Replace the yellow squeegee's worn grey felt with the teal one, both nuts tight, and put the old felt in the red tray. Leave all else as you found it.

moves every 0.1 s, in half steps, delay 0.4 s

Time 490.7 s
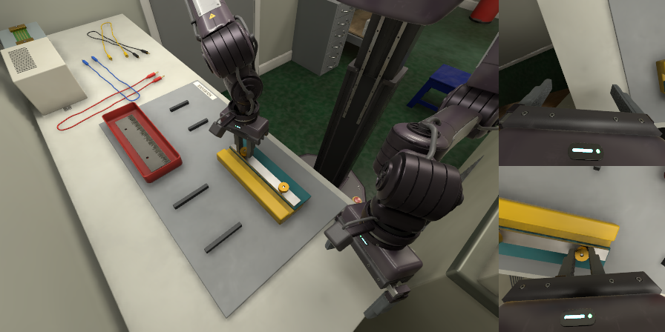C554 R498624359500600500417500555023e468531421 L544609276488596475472521594110e614578349

hold
hold
hold
hold
hold
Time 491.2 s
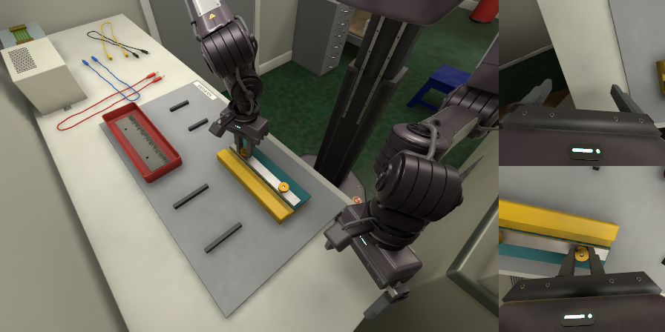C554 R498624359500600500417500556023e468531421 L544610276489596475472521594110e614578349

hold
R502494501
R502486501
R502476501e493476497
R501470503e490462493
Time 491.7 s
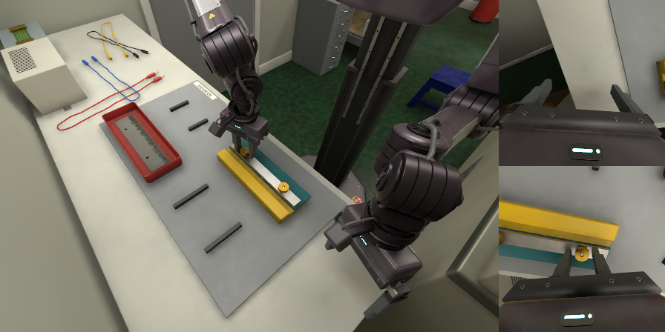C554 R498624359500600500417500556036e468531421 L544609276489596475472521594110e614578349

R501456503e488450492
R502444505500496500505e488440492
R504432511500490500500e487428498
R504426520500486500518e489426510
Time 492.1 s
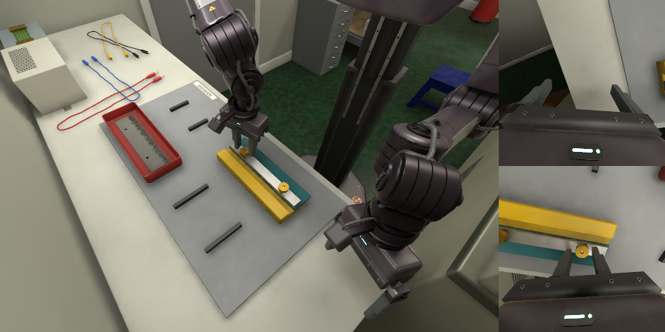C554 R498619359500600500417500556036e467526421 L544609276489596475472521594110e614578349

R504426537500474500500e490420522 Le496500503
R508432553500460500523e490422535
R510448567502450501500e493446548 Le496504498
R510466571502444501512e497454549
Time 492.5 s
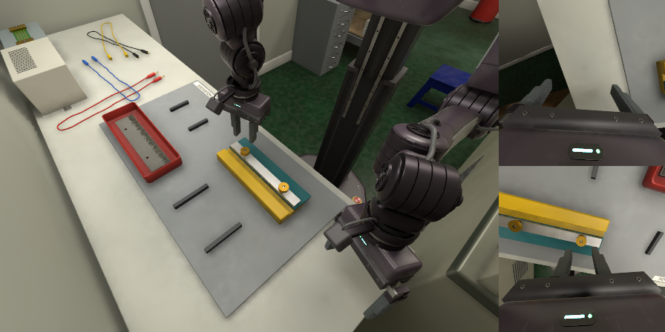C554 R498605361500600499414500551049e464511422 L544609276489596475472521594110e614578349

R508484562503454499500e497470543
R505492540501468498500e499486530
R504500520500484500500
hold
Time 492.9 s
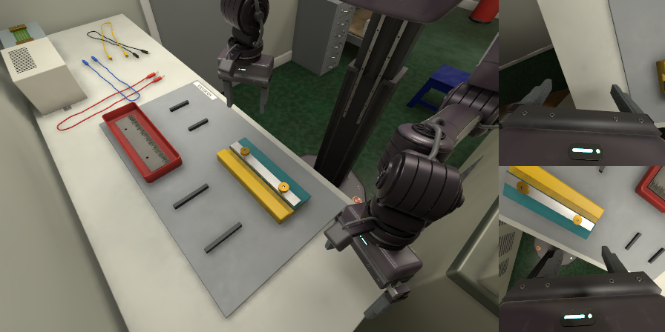C554 R500593375499600500401500517080e462497432 L544610277489596475472521594110e614579349

hold
hold
R504498502
hold
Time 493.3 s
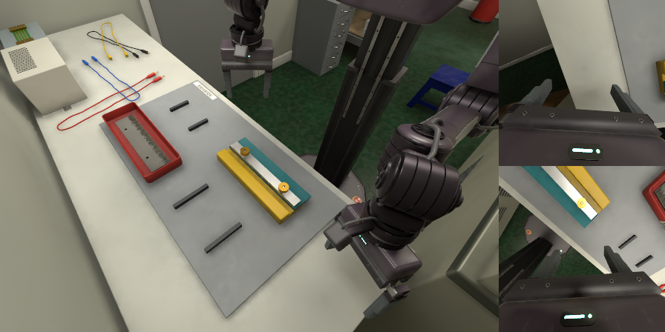C554 R500592380500600499400500502080e462495436 L544609276489596475472521594110e614579349

hold
hold
hold
hold
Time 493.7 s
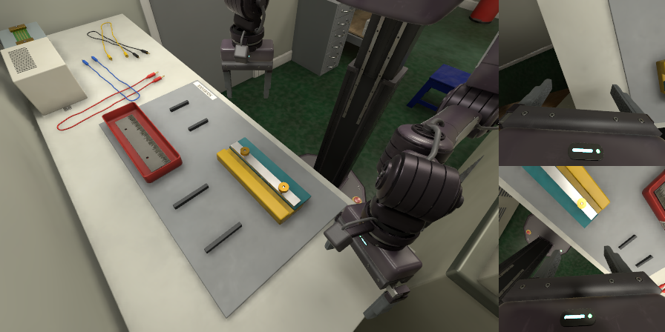C554 R500592380500600500400500502080e462495436 L544609276489596475472521594110e614579349

hold
hold
hold
hold
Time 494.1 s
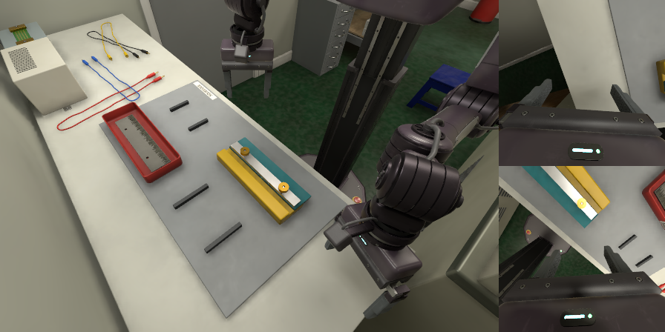C554 R500592380500600500400500502080e462495436 L544610276489596475472521594110e614579349

hold
hold
hold
